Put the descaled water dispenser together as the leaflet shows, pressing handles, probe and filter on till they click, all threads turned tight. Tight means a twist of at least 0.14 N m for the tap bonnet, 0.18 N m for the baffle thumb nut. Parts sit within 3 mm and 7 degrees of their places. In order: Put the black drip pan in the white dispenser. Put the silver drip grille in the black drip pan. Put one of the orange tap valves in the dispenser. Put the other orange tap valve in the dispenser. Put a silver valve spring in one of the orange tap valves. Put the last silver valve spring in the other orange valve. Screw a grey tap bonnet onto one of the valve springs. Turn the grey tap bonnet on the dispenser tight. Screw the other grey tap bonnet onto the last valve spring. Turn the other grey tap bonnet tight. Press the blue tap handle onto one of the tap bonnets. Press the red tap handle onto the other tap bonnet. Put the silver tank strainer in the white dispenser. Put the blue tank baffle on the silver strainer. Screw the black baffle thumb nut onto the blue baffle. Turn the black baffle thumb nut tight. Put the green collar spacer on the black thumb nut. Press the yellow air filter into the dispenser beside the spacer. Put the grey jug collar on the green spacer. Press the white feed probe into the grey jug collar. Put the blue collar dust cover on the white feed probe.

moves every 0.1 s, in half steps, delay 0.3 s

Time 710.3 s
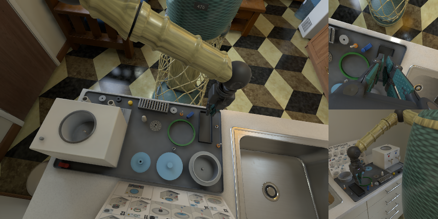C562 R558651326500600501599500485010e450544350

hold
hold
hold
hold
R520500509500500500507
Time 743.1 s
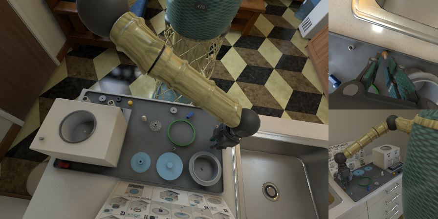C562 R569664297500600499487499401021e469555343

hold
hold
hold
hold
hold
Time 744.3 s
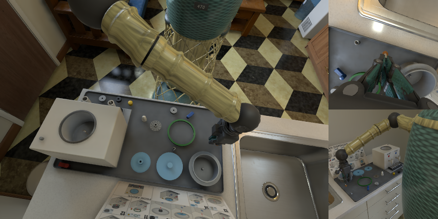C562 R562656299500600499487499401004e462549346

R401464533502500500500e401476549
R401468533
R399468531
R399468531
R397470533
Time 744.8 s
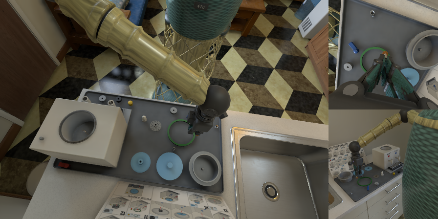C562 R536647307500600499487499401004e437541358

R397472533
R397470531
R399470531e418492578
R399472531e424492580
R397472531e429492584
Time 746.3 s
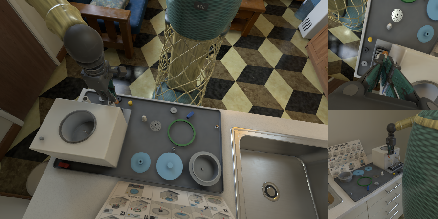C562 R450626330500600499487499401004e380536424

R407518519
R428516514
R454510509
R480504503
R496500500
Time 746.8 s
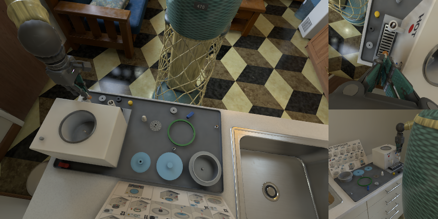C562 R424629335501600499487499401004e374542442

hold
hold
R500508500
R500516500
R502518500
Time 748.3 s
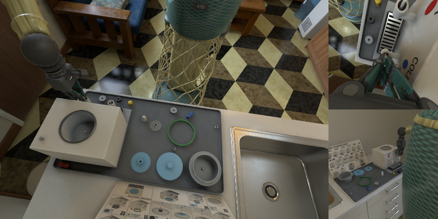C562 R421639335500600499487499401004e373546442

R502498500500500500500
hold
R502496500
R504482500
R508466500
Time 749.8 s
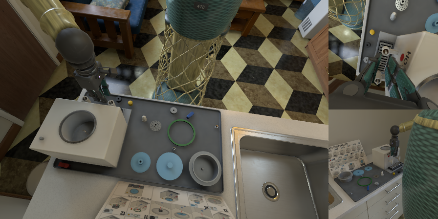C562 R450631332499600499483499402022e379538426

R599534469500506498500e553504406
R593540459e557508406
R587540449500504500500e563512406
R580542442500506500500e561520412
R578542436
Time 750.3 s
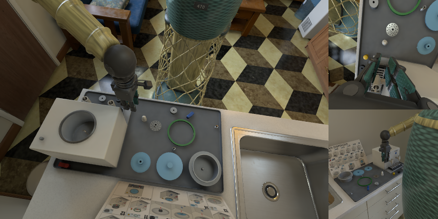C562 R481640325499600499478499403022e395537397

R574542434498504500500
R572544434498504500500
R572544432498506498500
R568540432
R562538438498504500500
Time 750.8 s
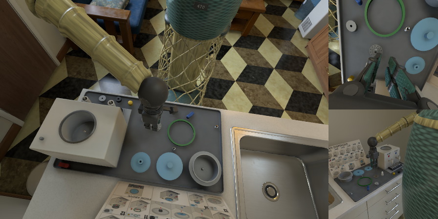C562 R502651308499600500473500404022e414543373

R547530453
R531518467498502500500
R514508484
hold
hold
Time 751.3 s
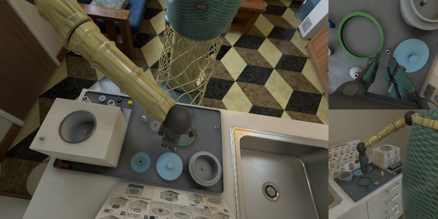C562 R518660294499600500470500405022e431550360

hold
R500514498500500500504
R502530498
R502534498
R500526500
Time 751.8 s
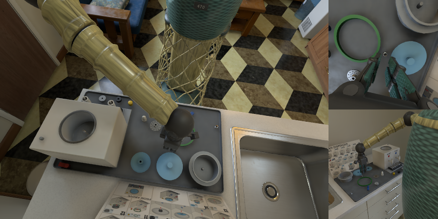C562 R518661293500600499470499405022e431551359

R500514502
hold
hold
R500498500500500500474
hold
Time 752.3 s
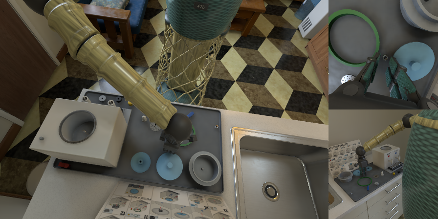C562 R518668293500600499470499405026e432555358

hold
R502500500
hold
hold
hold
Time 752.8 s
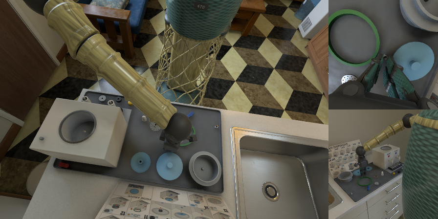C562 R518667293500600500470499405012e432554358

R498482502e490498506
R494466504e482486513
R481462519
R465466535500500500500
R449464548
R440458556
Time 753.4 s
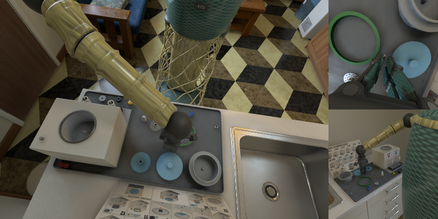C562 R517663293500600499470499405012e429552360

R434456562
R434454562
R432454560
R430454560
R428456558502500500500e434482580
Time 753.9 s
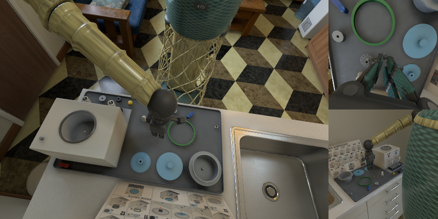C562 R502652308500600498470498405012e412542376

R426456554
R421458548
R417460543
R411464535
R407468529
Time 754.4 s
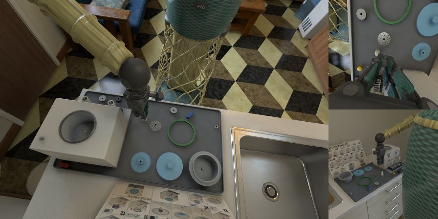C562 R482640323500600498470498405012e394536398

R411474521e458508579
R418480516
R436488512
R458492507
R480496503
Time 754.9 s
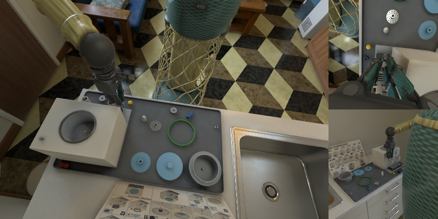C562 R457631331500600499470499405012e382537421

hold
hold
hold
R502508502
R502516502
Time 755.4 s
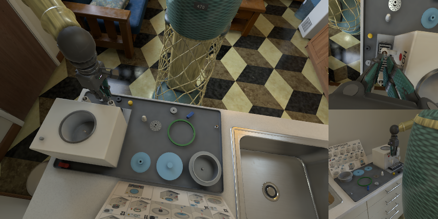C562 R449630332500600499470499405012e380537425

R502516500
R500510500
R500506500
R502502502
hold
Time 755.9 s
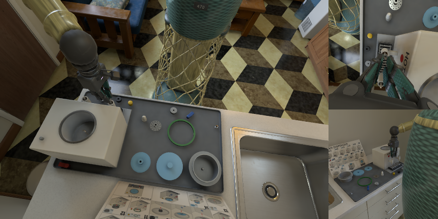C562 R449633332500600499470499405012e380538425

hold
R502510500
R500520500
R500526500
R502522500
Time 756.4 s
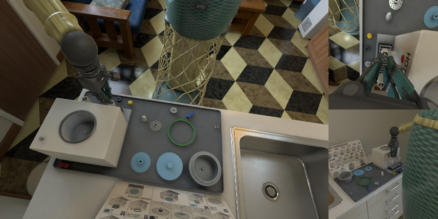C562 R449633332500600499470499405012e380539424

R502512500
hold
hold
R502498500500500500510
hold
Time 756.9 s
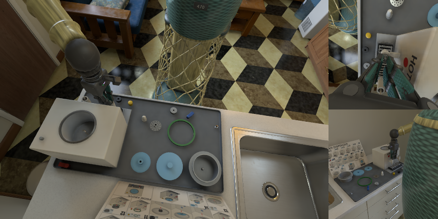C562 R449639332500600499470499405012e380540423

hold
hold
R502496500
R502482500
R506468500
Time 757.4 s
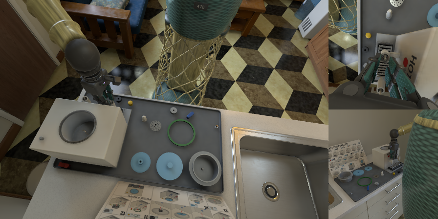C562 R449639332500600499470499405022e380540423

R522468499
R544478497500500500504
R570490490e523492451
R590498487
R602508487
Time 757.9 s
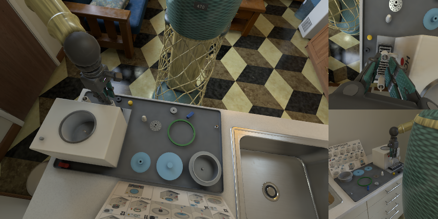C562 R454633332500600499470499405024e381537421

R606512489
R606518489
R606524489500500500500e555504414
R604526489e561508414
R604526489e564508418
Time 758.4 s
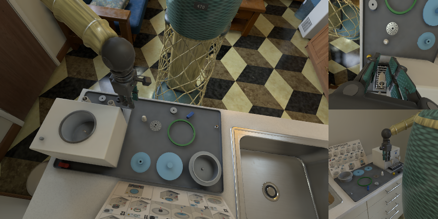C562 R481635329500600499470499405026e393534400

R604526489e568510420
R604528489e572514422
R604528489e574514426
R604528489e576514430
R604528489e582518431
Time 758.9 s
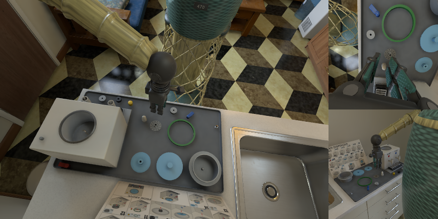C562 R509643326499600500470499405026e412536377

R604528489e584522435
R604528489e586526439
R602528489e584526445
R602530491e587528449
R602530491e591526453
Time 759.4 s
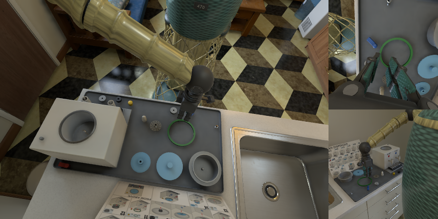C562 R538650323499600500470500405026e435541359

R598530489e587528459
R590528489e583530465
R568522492e561524476
R544514497e538514487
R520506497e520510493
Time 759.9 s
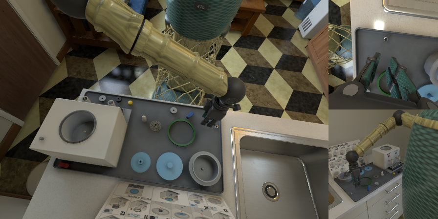C562 R565659321499600500470500405026e459549346

hold
hold
hold
hold
hold
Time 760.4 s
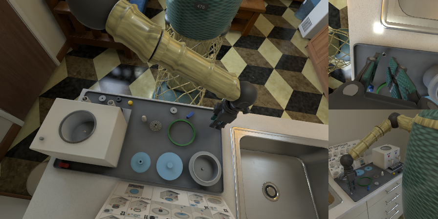C562 R571661320500600499470499405026e465551345

R500518502
R500536502
R500538502
R500530500
R500516500
hold
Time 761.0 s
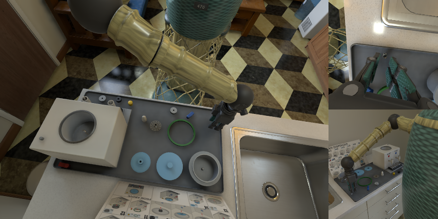C562 R571667320500600500470500405026e465555344

hold
R500500500500500500474
hold
hold
hold
hold
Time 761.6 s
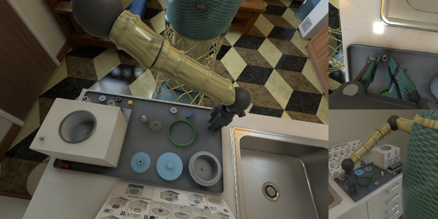C562 R571669320500600499470499405015e466556344

hold
R496482502
R488466502
R470462503
R450468506
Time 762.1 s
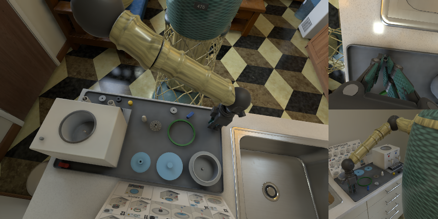C562 R571667320500600499470499405012e465555344

R426468508
R408464511
R400462513
R398464513e407476549
R398466511
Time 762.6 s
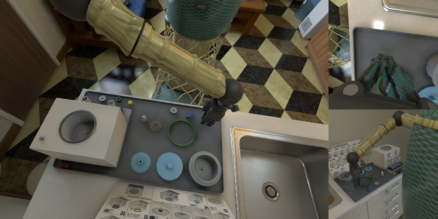C562 R555658322500600499470499405012e450546350

R398470511
R396470511
R396470513
R396470513
R396472511e420488574
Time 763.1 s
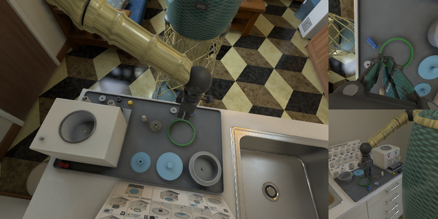C562 R526649325500600499470499405012e425539366

R398470511e422492578
R396472511
R396472511
R396472513
R398472511
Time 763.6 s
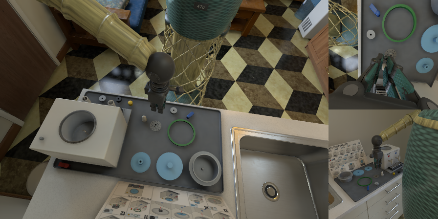C562 R501641328500600499470499405012e407536382

R398474511e445504586
R396474511
R394476511
R394480511
R396486511
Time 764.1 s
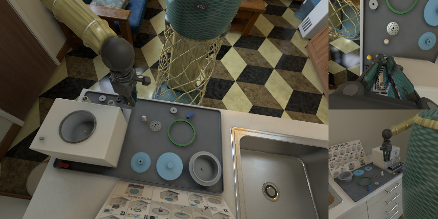C562 R469633331500600499470499405012e387535411

R396492511500500500500
R394498513e470528573
R396502513
R406504511
R430504508
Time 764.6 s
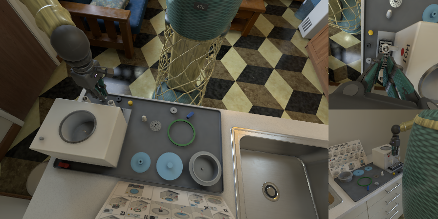C562 R439630334501600499470499405012e377539433

R454502505
R480500503
R496500500
hold
hold
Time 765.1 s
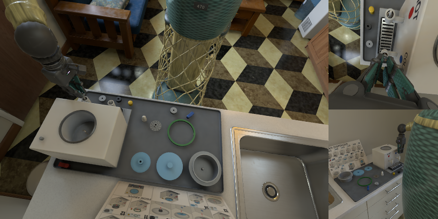C562 R422631336500600499470499405012e373543443

hold
hold
R504498500
hold
R502498500
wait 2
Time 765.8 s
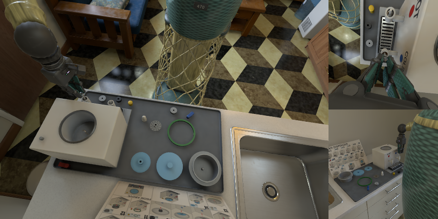C562 R422631336500600499470499405012e374543443

R502508500
R500514500
R500514500
R500510500
R502506500
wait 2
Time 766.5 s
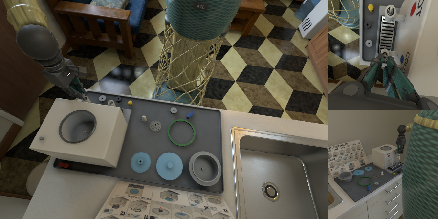C562 R422634336500600499470499405012e374543443

hold
R502508500
R502518500
R500522500
R500518500
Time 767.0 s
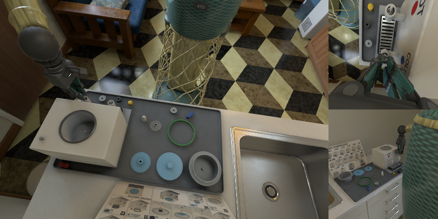C562 R422634336500600499470499405012e374544442

hold
hold
hold
R502500500500500500510
R502500500
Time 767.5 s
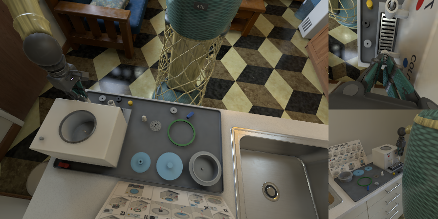C562 R422639336500600499470499405012e374545441

hold
hold
R502488500
R502472502
R504466510
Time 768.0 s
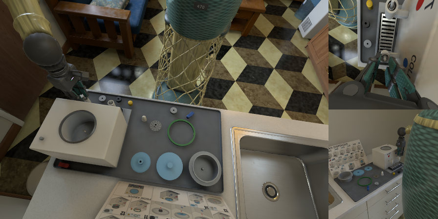C562 R422639336500600499470499405022e374545441

R509474524
R513486540500486502523
R517500549500462502500
R520514551502440500500
R517524543502422500500e493520528
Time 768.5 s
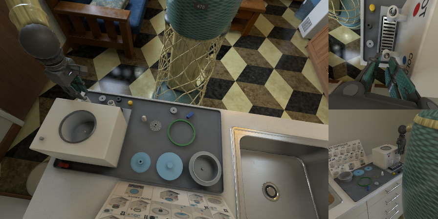C562 R423633340500600499471499404022e373544447

R517534532500414500500e495522518
R517542524500414500500e496516508
R517550518502412500500e498514496
R516556512502412500500
R518562505500412500500
